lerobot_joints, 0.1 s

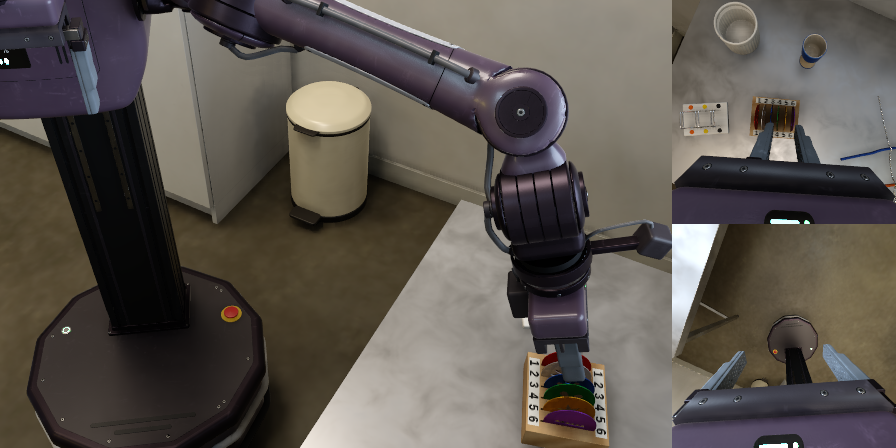R joints 148 1 -102 87 -84 58 173, 372 62 319, 0 0 -100, 0 -100 0, 110. L joints 112 8 116 54 55 35 86, 605 581 128, 12 32 -94, 94 -34 1, 29. Torso joints 665. Camera 1004 284 735, -71 10 -70, 13 99 0
{"right_j1.pos": 147.9, "right_j2.pos": 0.7, "right_j3.pos": -102.1, "right_j4.pos": 87.1, "right_j5.pos": -83.9, "right_j6.pos": 58.3, "right_j7.pos": 172.8, "right_grip.pos": 100, "left_j1.pos": 111.8, "left_j2.pos": 7.8, "left_j3.pos": 116.2, "left_j4.pos": 54.2, "left_j5.pos": 54.6, "left_j6.pos": 35.0, "left_j7.pos": 86.1, "left_grip.pos": 27, "t1.pos": 665.0}

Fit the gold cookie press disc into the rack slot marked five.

{"right_j1.pos": 147.9, "right_j2.pos": 0.5, "right_j3.pos": -102.2, "right_j4.pos": 86.8, "right_j5.pos": -83.9, "right_j6.pos": 58.4, "right_j7.pos": 172.7, "right_grip.pos": 100, "left_j1.pos": 114.2, "left_j2.pos": 6.2, "left_j3.pos": 114.8, "left_j4.pos": 56.6, "left_j5.pos": 56.4, "left_j6.pos": 36.0, "left_j7.pos": 85.7, "left_grip.pos": 55, "t1.pos": 664.8}
